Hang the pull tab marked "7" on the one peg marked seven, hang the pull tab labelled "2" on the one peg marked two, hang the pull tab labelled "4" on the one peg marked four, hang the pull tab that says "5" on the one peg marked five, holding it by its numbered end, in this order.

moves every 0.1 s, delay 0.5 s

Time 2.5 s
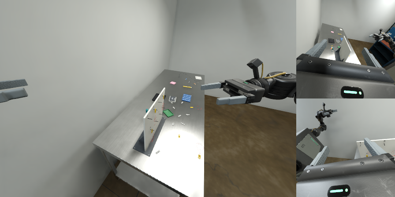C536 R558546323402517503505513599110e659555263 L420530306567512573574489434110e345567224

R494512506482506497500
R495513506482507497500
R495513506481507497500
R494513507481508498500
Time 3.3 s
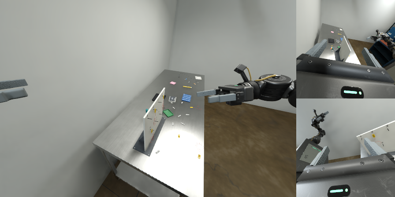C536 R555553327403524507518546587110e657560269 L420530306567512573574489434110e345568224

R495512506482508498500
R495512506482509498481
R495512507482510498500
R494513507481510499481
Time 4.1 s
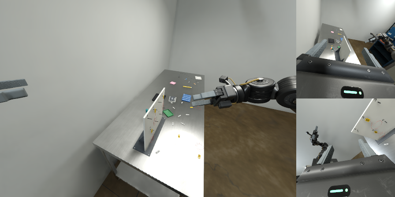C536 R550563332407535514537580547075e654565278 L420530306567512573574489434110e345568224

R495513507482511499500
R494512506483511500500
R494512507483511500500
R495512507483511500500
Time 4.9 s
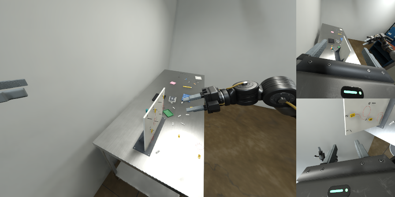C536 R546573337413545520544589492056e649569286 L420530306567512573574489434110e345568224

R495512506483512500500
R495512506484512500500
R495512506484512501500
R494512506484513501500
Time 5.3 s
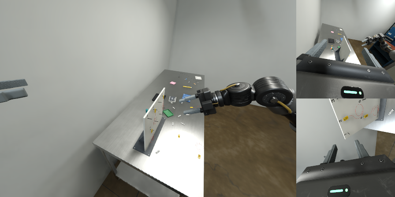C536 R544578340416550522540584464056e646571291 L420530306567512573574489434110e345568224

R495512506485513501500
R495512506485513501500
R495512506484514501500
R495512506484514501500
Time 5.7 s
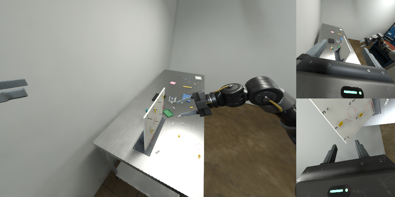C536 R542582343419554524532573440056e642573295 L420530306567512573574489434110e345568224

R495511506485514501500
R495512506485514501500
R495512507485514501500
R495512506485514501500
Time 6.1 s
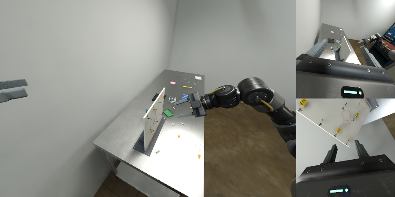C536 R540587345423559526518559421056e639574299 L420530306567512573574489434110e345568224

R495511506486514501500e492498509
R495511506486515501500e496492507
R495511506486515502500e495493507
R495512506486515502500e494498507
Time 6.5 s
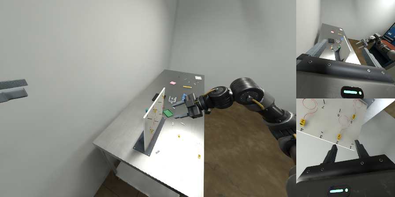C536 R538592348427563527501540409056e635576303 L420530306567512573574489434110e345568224

R495512506487515502500
R496511506487514501500e493497508
R496509504489512501500e496494506
R497507503491510501500
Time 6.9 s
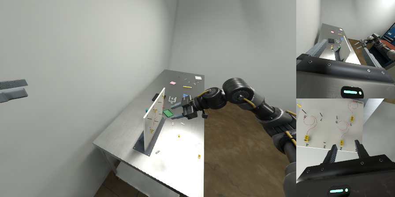C536 R535597350432567529481522404056e633574306 L420530306567512573574489434110e345568224

hold
R500501501
R501500500500500500500
R500500500
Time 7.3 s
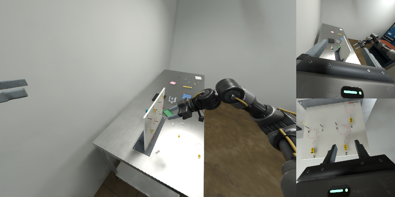C536 R534601352436571529463504407056e630573309 L420530306567512573574489434110e345567224

hold
R497501501500500500496
R492502504
R486504507500500500487
R481505510
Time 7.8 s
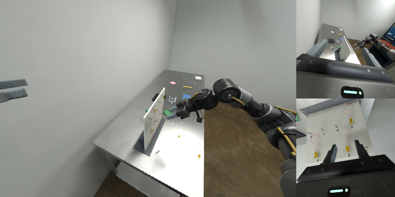C536 R533602353437572529458500409056e629573310 L420530306567512573574489434110e345567224

R478506512500500500493
R476507512
R477506511500500500497
R480505509
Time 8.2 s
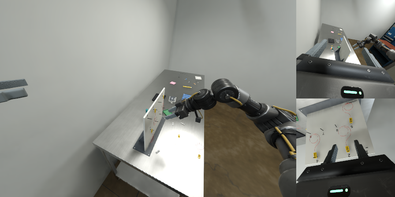C536 R530603354437572529458500409043e626573312 L420530306567512573574489434110e345567224

R484504508
R486504507
R489503506
R491502504
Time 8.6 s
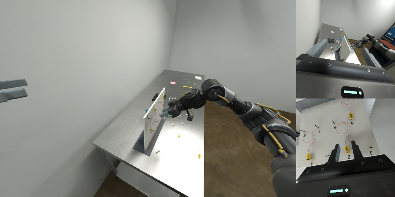C536 R521605359437572529459500409033e618576317 L420530306567512573574489434110e345567224

R494502503
R497501501
hold
hold
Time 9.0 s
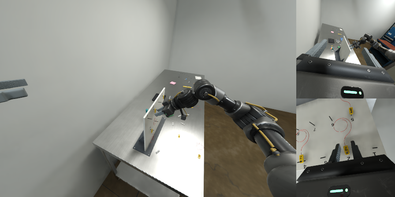C536 R515607362437572528459500409033e612577320 L420530306567512573574489434110e345567224

R501500500500501500467
hold
R500500500
hold
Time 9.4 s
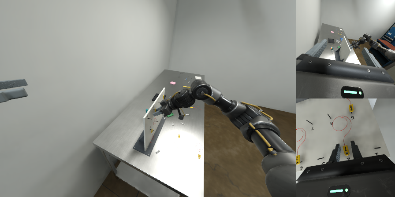C536 R514607362437572529458500409033e611577321 L420530306567512573574489434110e345567224

hold
hold
hold
hold
hold
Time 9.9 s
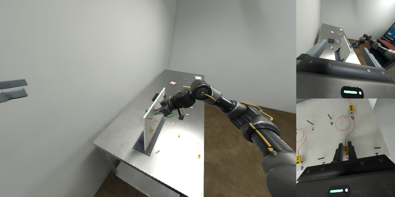C536 R514608362437572529458500409014e611577321 L420530306567512573574489434110e345567224

hold
hold
R502499499500499500500
R505498497
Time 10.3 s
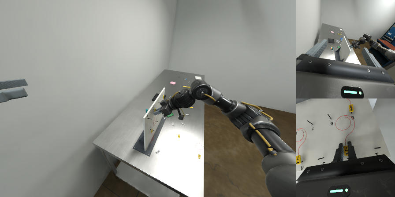C536 R514607362437572529458500409014e611577321 L420530306567512573574489434110e345567224

R510496495
R514496493500500499500
R520497493
R523500494
R525510501
R523520510
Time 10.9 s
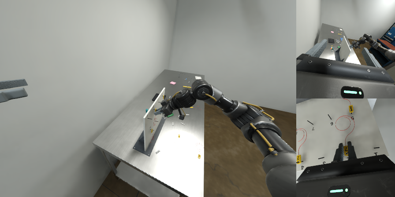C536 R516607361437572529458500409014e612577320 L420530306567512573574489434110e345567224

R520532522
R518540529
R516545533
R515545534
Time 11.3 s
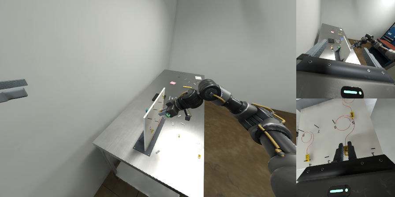C536 R524607360437572529458500409014e619576316 L420530306567512573574489434110e345568224

R515544534
R514542533
R507537530
R499529526
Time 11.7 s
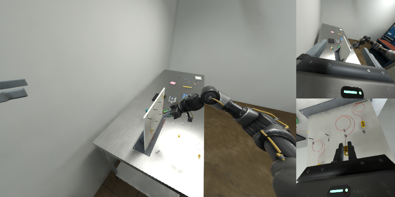C536 R531622370437573528459500409014e621583312 L420530306567512573574489434110e345567224

R492519519
R488510512
R491503505
hold
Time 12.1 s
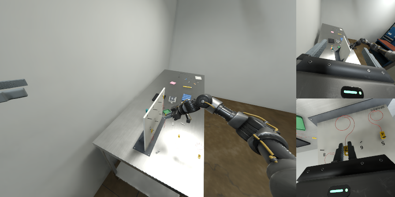C536 R536638383437572528459500409014e616589314 L420530306567512573574489434110e345567224

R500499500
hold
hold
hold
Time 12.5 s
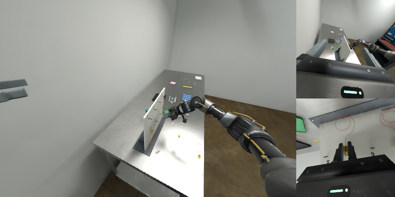C536 R533644388437573528459500409014e610590317 L420530306567512573574489434110e345567224

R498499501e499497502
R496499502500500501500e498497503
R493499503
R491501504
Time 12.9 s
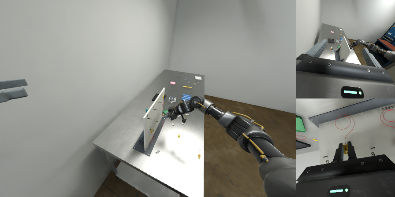C536 R533643388437572529458500409014e609590317 L420530306567512573574489434110e345567224

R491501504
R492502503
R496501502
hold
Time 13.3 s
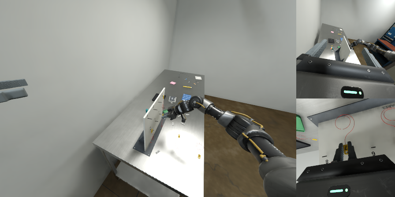C536 R531643389437572529458500409014e609589318 L420530306567512573574489434110e345567224

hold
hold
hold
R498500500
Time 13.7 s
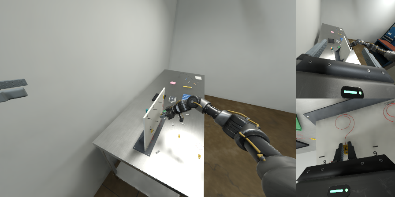C536 R528644390437572529458500409014e606590319 L420530306567512573574489434110e345567224

R497501501
R496501502
R496501502500500500518
hold
hold
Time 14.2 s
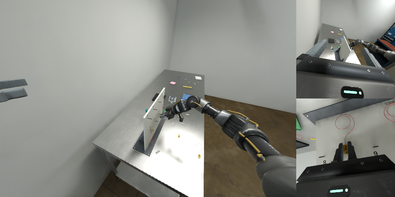C536 R528644390437572529458500409014e606590319 L420530306567512573574489434110e345567224

hold
hold
hold
hold
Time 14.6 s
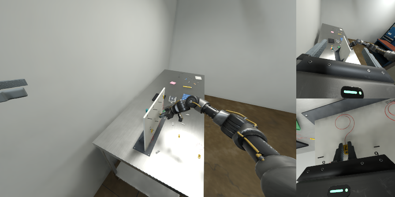C536 R527644391437572528458499409014e604590320 L420530306567512573574489434110e345567224

hold
hold
R507499497
R513497494
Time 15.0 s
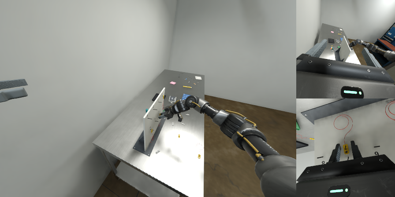C536 R527644391437572529458500409032e604590320 L420530306567512573574489434110e345567224

R520492491
R523487491
R522478495
R517469501
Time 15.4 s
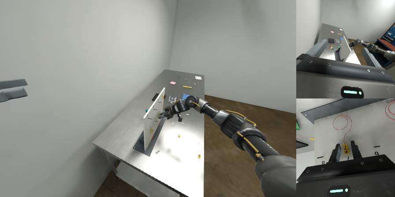C536 R527644391437572529458500409032e605590319 L420530306567512573574489434110e345567224

R511459506
R508452511
R506449513
R506450513
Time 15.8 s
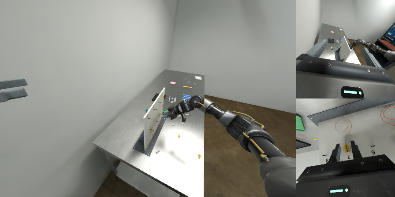C536 R535640388437572529458500409032e613588316 L420529306567512573574489434110e345567224

R503455512
R500464511
R495476509
R493487508501500500500
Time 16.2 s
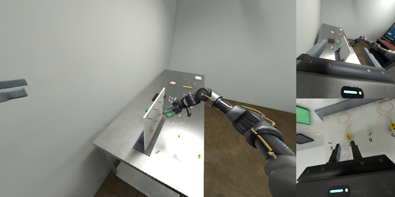C536 R539624391437572529458500409032e614578319 L420530306567512573574489434110e345567224

hold
R498499502
hold
hold
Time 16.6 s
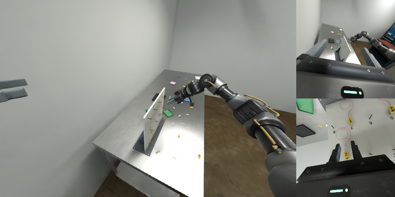C536 R540607395437572529458500409032e611568323 L420529306567512573574489434110e345567224

hold
R498501501
R495501502
R492502504
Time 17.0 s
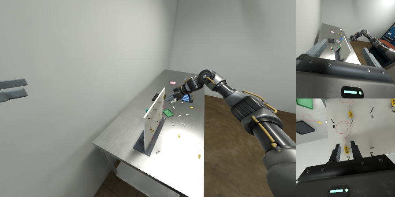C536 R538605397437572529458500409032e610568324 L420530306567512573574489434110e345567224

R490502505499500499500
R489503505
R489503505
R490502505
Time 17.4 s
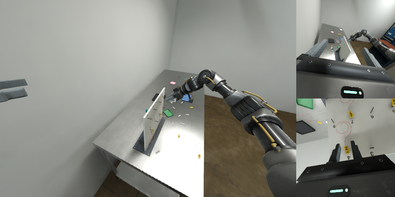C536 R538606397437572529458500409032e609568324 L420530306567512573574489434110e345567224

R493501504
R497501502
hold
hold
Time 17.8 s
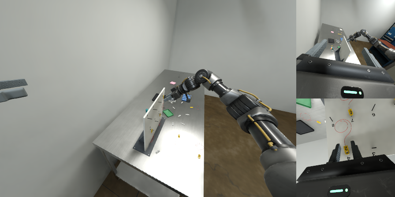C536 R534607399437572528459500409032e604567326 L420530306567512573574489434110e345567224

R500499500500500500468
hold
hold
hold
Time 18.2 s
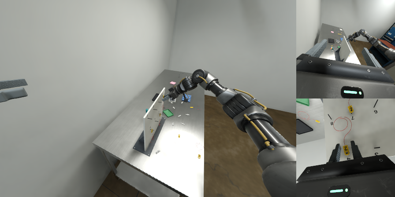C536 R532607400437572529458500409032e602567327 L420530306567512573574489434110e345567224

hold
hold
hold
hold
